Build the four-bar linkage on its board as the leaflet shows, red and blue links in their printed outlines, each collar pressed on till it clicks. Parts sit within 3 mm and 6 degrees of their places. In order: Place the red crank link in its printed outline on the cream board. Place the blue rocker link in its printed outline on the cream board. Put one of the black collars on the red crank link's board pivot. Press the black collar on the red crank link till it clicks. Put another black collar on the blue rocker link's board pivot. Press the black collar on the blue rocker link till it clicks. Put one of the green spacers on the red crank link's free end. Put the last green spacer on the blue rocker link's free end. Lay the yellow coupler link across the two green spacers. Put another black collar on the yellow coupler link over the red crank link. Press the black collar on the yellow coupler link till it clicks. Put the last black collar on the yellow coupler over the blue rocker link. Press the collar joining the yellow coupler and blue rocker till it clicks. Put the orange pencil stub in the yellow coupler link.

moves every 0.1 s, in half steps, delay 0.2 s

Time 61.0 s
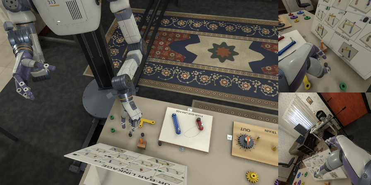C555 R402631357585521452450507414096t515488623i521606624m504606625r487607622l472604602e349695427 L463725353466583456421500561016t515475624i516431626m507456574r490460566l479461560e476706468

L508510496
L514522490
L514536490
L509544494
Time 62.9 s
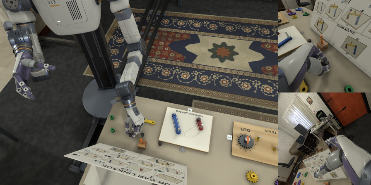C555 R402631357585521452450507414096t515488623i521606624m504606625r487607622l472604602e349695427 L465735351466583456421500561006t516469625i516439626m507456574r490460566l479461560e475707469

Lt500486495i502513495m500500497r500500497l501500498
Lt500489497i501509497l501500497
L502492501t500492498i501507498m500500497r500500497l501500497
L503478502t501492498m500500497r500500497
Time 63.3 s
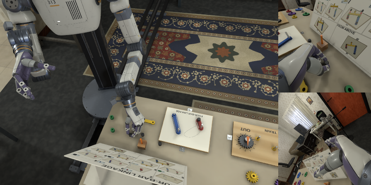C555 R402631357585521452450507414096t515488623i521606624m504606625r487607622l472604602e349695427 L465735351466583456421500561004t515468624i516441625m507456573r490460565l479461559e475707469

L515464506500494500500m500500497r500500497l500500498
L536456516500486500500m500500497r500500497l500500498e513498507
L557458526500478500500
L579464534500472500500m500500497r500499498l500499498
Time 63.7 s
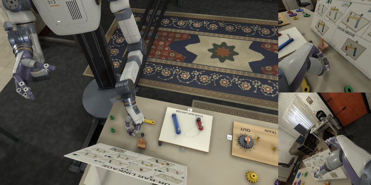C555 R402631357585521452450507414096t515488623i521606624m504606625r487607622l472604602e349695427 L466731351467583455420500560004t515467624i516441625m507456569r490460561l479461555e476706469

L590474540500466500500t501491498m500500497r500499498
L596482541500464500500t501489497i502510497m500500497l500499498
L596488541500464500500t501488496i502512496m500500497r500499498e508500523
L596492541500464500500t501486496i502514495m500499498l500499499e510498520
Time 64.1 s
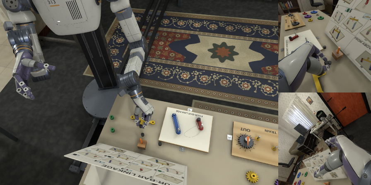C555 R402631357585521452450507414096t515488623i521606624m504606625r487607622l472604602e349695427 L481724358475583450410500544004t515467624i516441625m507456566r490459558l479460553e478707473

L596496541500464500500t501488497i501512496l500499499e508500516
L593502542501464498500t501490497i502510496r499499499l500499499e503500512
L586506537501466498500t501493498i501508498e501500508
L576510532500470500500t501492497i501508497r499499499e501500506
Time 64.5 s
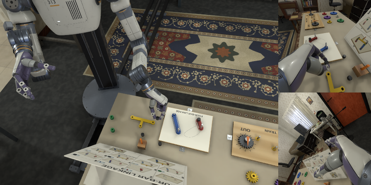C555 R402631357585521452450507414096t515488623i521606624m504606625r487607622l472604602e349695427 L501722366488583445402499520004t515467624i516441625m507455563r490459557l478459551e479707478

L557514524500478500500t501492498r500499500e501500506
L536520516501486498500
L517518507i501507498l500500501
hold
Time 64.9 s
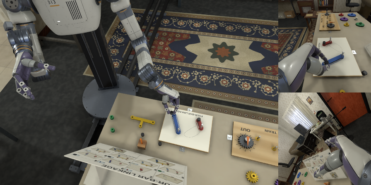C555 R402631357585521452450507414096t515488623i521606624m504606625r487607622l472604602e349695427 L517724373500583444400499499004t516467624i516441625m507455563r490458556l478458551e480706479

hold
hold
L500504500
L500506500
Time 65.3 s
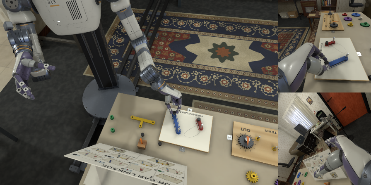C555 R402631357585521452450507414096t515488623i521606624m504606625r487607622l472604602e349695427 L520726374502583444400500497004t516467624i516441625m507455563r490457556l478458552e480706480

L500510500
L500512500
L500514500
L500514500
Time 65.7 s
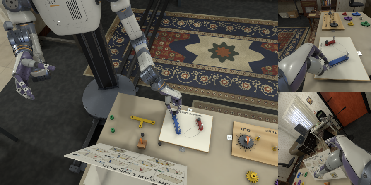C555 R402631357585521452450507414096t515488623i521606624m504606625r487607622l472604602e349695427 L520727374502583444400500497004t516467624i516441625m507455563r490457556l478458552e479707480

L500510500
hold
hold
L500500500t500494498i501506498
